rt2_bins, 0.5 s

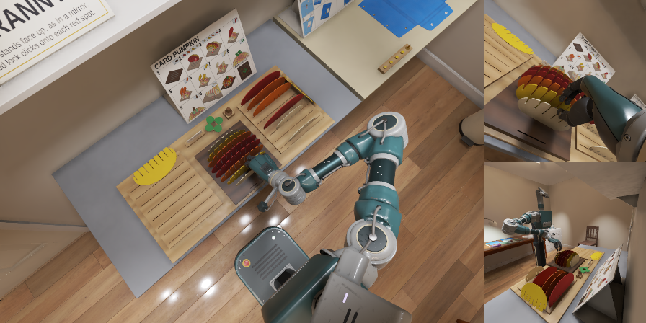R 426 -159 139, 31 -4 -95, 95 3 31, 14, tips 15 33 124, 24 62 125, 6 62 125, -10 40 66, -21 40 59. Base. Camera 271 44 1082, 20 -19 -96, -65 -76 1

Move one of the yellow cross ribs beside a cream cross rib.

0 143 96 158 128 157 128 218 128 128 128 128 128 128 128 128 128 128 128 128 128 127 129 128 128 128
